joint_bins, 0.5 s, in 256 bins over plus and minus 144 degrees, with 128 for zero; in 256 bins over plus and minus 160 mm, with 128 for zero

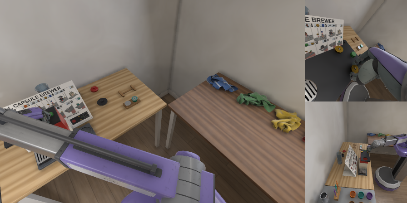R joints -41 97 212 -37 -107 100, 625 358 304, 0 0 -100, 39 -92 0, 20, tips 15 30 122, 24 66 123, 5 65 123, -8 29 64, -17 31 57. Torso joints 717. Base. Camera 21 129 894, 55 -36 -75, -55 -84 0

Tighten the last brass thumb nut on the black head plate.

130 129 62 132 151 95 75 127 122 129 129 132 129 128 133 129 129 128 128 128 128 128 128 128 128 128
